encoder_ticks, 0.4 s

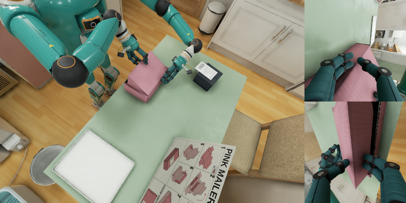R joints 101 40 -79 130 -130 90 111, 425 8 129, 57 14 -81, -82 0 -57, 31, tips 0 -22 144, 12 28 146, -12 25 146. L joints 75 36 -48 56 -57 75 -85, 563 17 77, -21 -84 -50, -12 -48 87, 8, tips 0 13 146, 12 -12 147, -12 -12 147. Torso joints 444. Base. Camera 684 -424 717, -15 41 -90, 84 53 10
3195,2504,1150,3530,568,3076,3310,31,0,-22,144,12,28,146,-12,25,146,2903,2459,1501,2688,1398,2903,1084,8,0,13,146,12,-12,147,-12,-12,147,444,0,0,2048

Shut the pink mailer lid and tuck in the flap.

3176,2491,1133,3529,543,3079,3320,31,0,-23,144,12,26,146,-12,23,146,2903,2458,1501,2687,1398,2904,1084,8,0,13,145,12,-12,147,-12,-12,147,443,0,0,2048
